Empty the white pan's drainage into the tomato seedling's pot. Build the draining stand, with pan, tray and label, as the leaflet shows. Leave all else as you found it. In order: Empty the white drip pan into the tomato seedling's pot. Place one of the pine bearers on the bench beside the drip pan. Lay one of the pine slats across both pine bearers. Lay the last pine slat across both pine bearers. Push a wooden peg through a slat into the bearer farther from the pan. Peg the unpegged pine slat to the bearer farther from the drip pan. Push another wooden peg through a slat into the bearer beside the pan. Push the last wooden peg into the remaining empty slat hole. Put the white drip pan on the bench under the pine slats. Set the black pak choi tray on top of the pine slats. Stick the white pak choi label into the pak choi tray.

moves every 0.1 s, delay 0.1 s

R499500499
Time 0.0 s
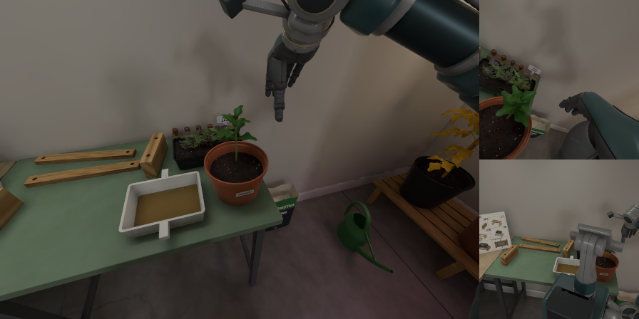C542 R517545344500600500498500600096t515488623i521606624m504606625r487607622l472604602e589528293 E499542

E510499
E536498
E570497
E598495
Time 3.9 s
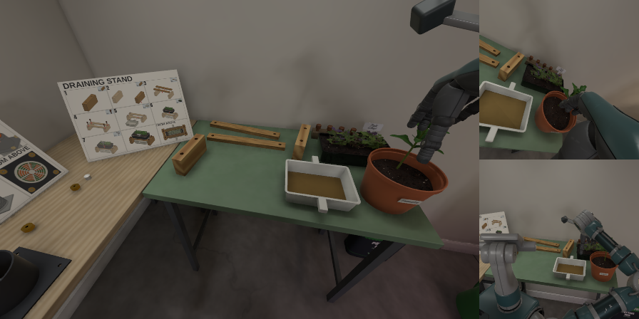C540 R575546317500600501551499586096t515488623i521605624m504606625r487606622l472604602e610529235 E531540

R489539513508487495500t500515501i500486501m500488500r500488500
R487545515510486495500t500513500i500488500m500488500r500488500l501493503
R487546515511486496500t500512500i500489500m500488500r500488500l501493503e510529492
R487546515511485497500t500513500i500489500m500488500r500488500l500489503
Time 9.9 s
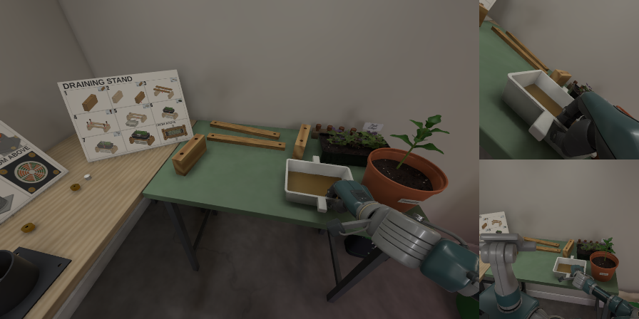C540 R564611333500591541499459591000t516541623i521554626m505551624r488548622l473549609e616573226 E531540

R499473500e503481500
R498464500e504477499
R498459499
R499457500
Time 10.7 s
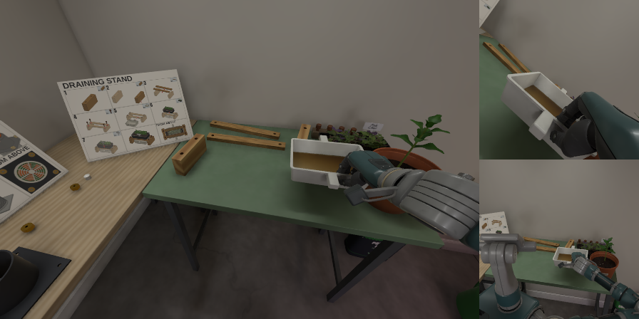C540 R564585333500591541499459591000t516541623i521554626m505551624r488548622l473549609e617558227 E531540

R501467483e502483483
R503478472501500501500t503534481r501495497l501500500e503489472
R504489464500500502500
R505495461
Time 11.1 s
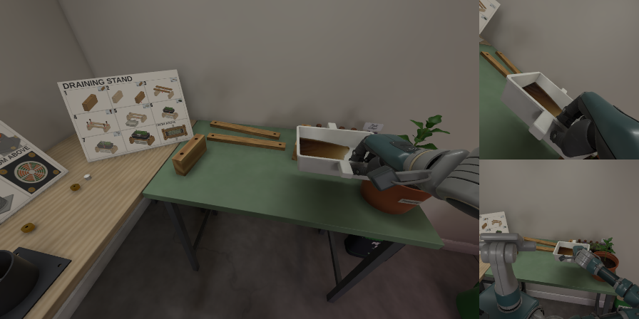C540 R565573326499591541500459591000t516541623i521554626m505551624r488548621l473549609e618552221 E531540

R505498461499500502500t503534482r500496498
R507499462499500503500
R514499468499500504500
R525499479498500504500
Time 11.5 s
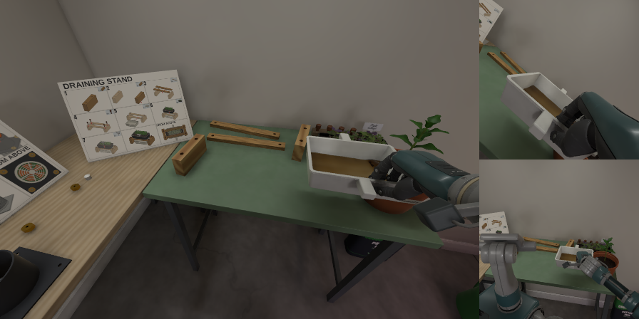C540 R567572311496592540501460592000t516541624i521554626m505551624r487548621l473549609e619553204 E531540

R530499492498500504500
R528499503498500504500
R519499507
R508499504500500501500
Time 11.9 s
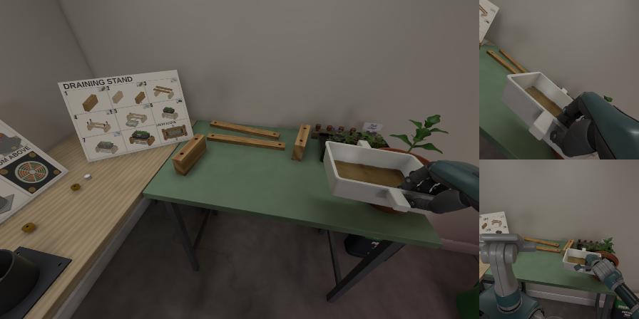C540 R578572306491593537503463593000t516541624i521554626m505551624r487548621l473549609e617555194 E531540

hold
hold
hold
Rt502533482m500492496
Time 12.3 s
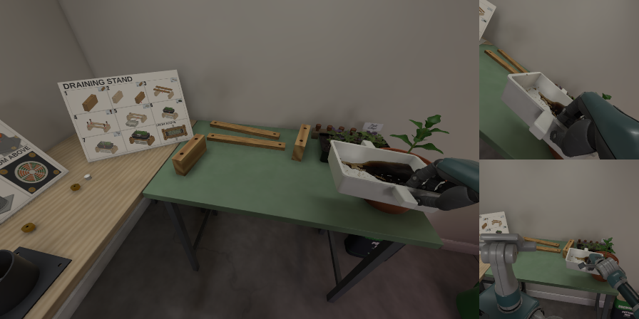C540 R581572307490593536503464593000t516541624i521554626m505551624r487548621l473549609e617555193 E531540

hold
hold
hold
hold
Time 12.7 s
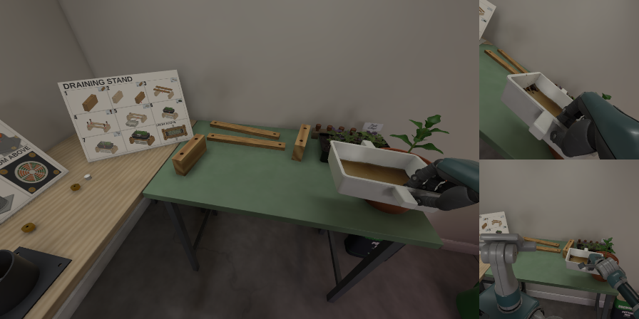C540 R581572307490593536503464593000t516541624i521554626m505551624r487548621l473549609e617555193 E531540

hold
R500495501500500503500
R501491502498499507500
R501486502497499510500
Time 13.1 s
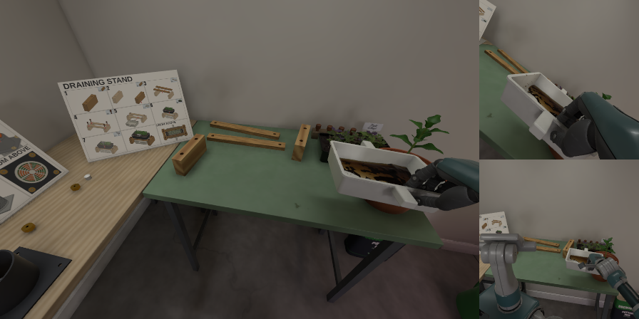C540 R581572307489593536504465593000t516541624i521554626m505551624r487548621l473549609e617555194 E531540

R501485502497499511500
R502484502497499512500
R502485502496499512500
R503486503496499511500
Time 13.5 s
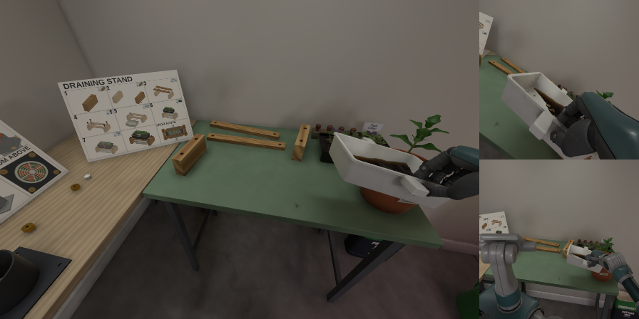C540 R581567308474592530507471595000t516541624i521554626m505551624r487548621l473549609e618554196 E531540

R503487503496500510500
R503489503497500509500e500495505
R503490502497500508500t501533483
R504490502497500508500
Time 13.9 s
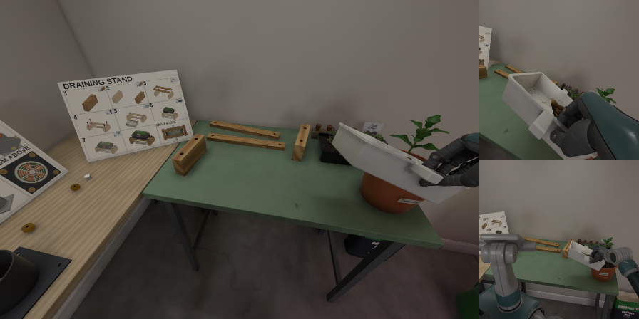C540 R582562309460588524510479597000t516541624i521554626m505551624r487548621l473549609e618552199 E531540

R504491502496500508500
R503492502496500508500
R503492503496500508500
R504491503497500508500
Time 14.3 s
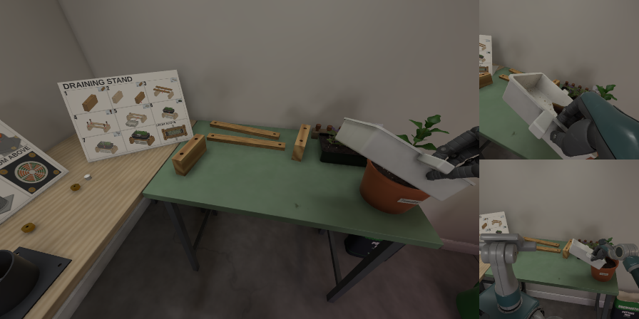C540 R584558310450584518512486598000t516541624i520554626m505551624r487547621l473549609e618551201 E531540

R504492503497500508500
R505493503497500508500
R505493503496500508500
R506493503496500508500
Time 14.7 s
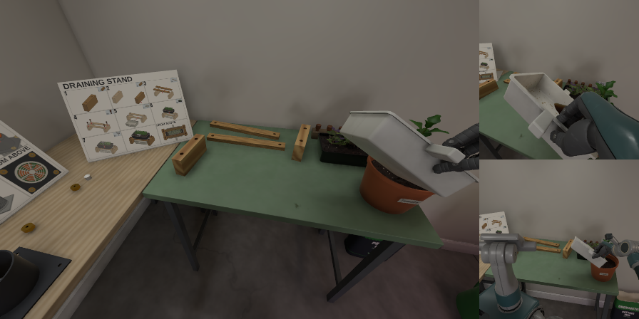C540 R586555311440579514514493599000t516541624i520554626m505551624r487547621l473549609e618551205 E531540

R505494503496500508500
R506495503496500508500
R506495504496500508500t500532482i498475487m500492495r501498499
R507496505496500508500
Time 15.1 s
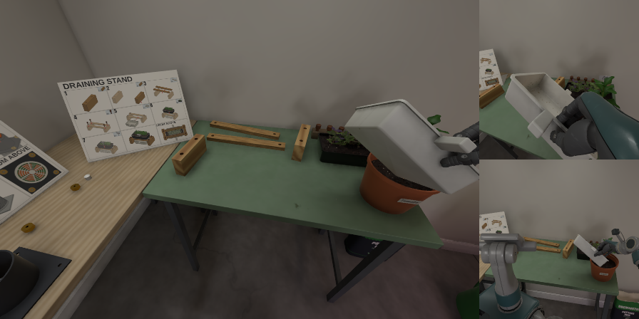C540 R588553312431572508514501599000t516541624i520554626m505551624r488547621l473549609e618551208 E531540

R507496505496500508500
R507497504496500509500
R508496504496501509500
R509497505495501509500
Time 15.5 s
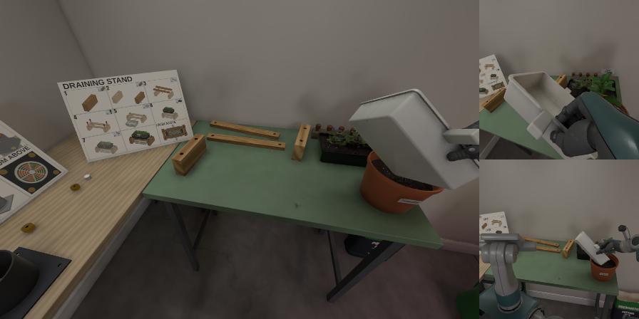C540 R592551314423564504513510599000t516541624i522554626m504551623r488547621l473549609e618551213 E531540

R509497505495500509500
R509498506495500510500
R510498506495500511500
R511498506494500512500
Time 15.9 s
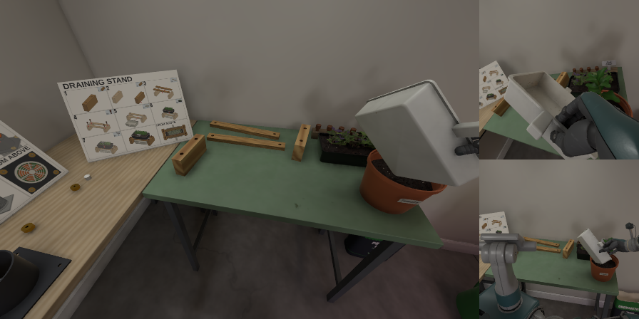C540 R596550316415553500511519598000t516541624i522554626m504551623r488547621l473549609e618552218 E531540

R512498507494500512500m501493496r500499500e498499519
R513498508494500512500e497498521
R513498507494500512500
R511498506494500511500t499532483r500497499
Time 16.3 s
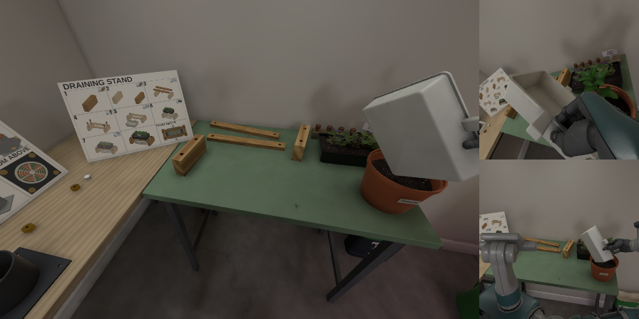C540 R601548319407537496507529595000t516541623i522554626m505551623r488548621l473549609e617552225 E531540

R508498505495500508500
R503499503498500505500
R500500500
Rr501499499
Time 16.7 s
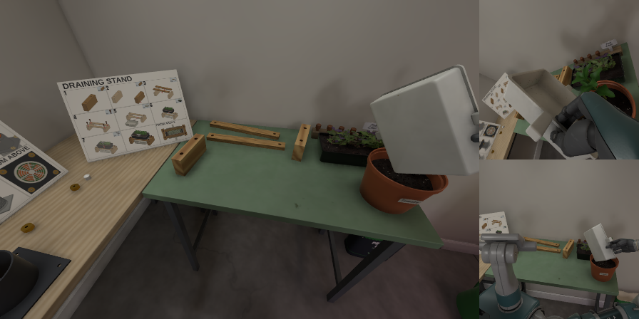C540 R605547321404525493503536593000t516541624i522554626m505551623r487547622l473549609e616552231 E531540

hold
R498499500
Rr500497499
hold
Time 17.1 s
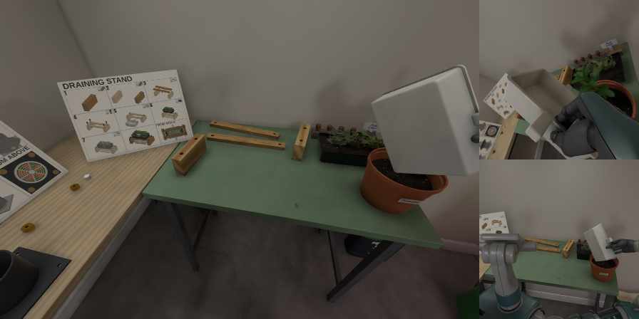C540 R605547321403525493503536593000t516541624i522554626m505551623r488548621l473549609e616552231 E531540

R498499499500500500500
hold
Rr501499499
hold
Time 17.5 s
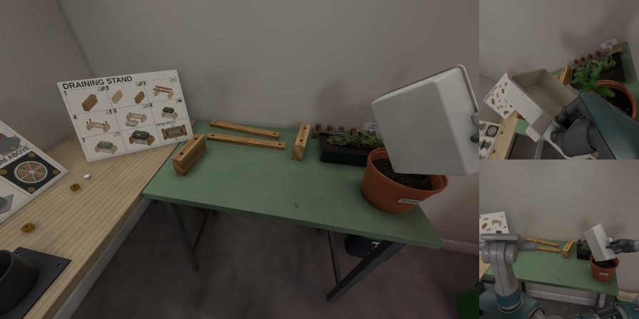C540 R605547321403525493503536593000t516541624i522554626m505551623r487547621l473549609e616552231 E531540

R495499498502500497500
R491499496504500493500i497475487r500497499
R485499492506500489500
R480500489508500485500
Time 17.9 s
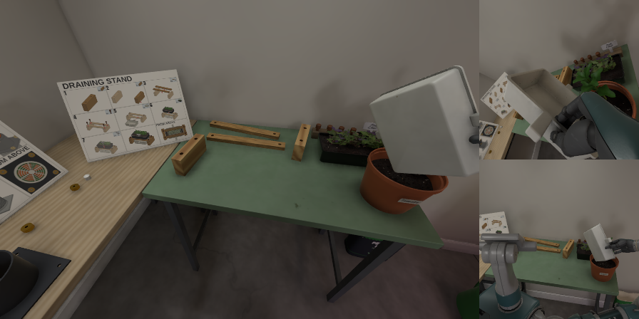C540 R604548320405529494505534594000t516541624i522554626m505551623r488548621l473549609e616552229 E531540

R478500488510500483500
R478501488510500482500
R479502489510500482500i497474487r501499500
R480503490510500482500e501496476
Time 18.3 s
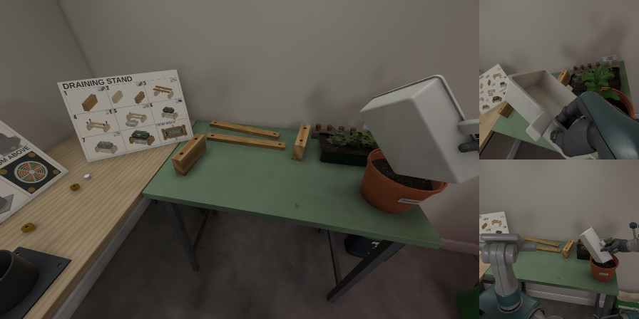C540 R596549316414551499511520597000t516541624i521554626m505551623r487547621l473549609e618552218 E531540

R480503490510500482500
R481504490510500482500
R482507490510500482500i497475487r500497498
R483510491510499482500
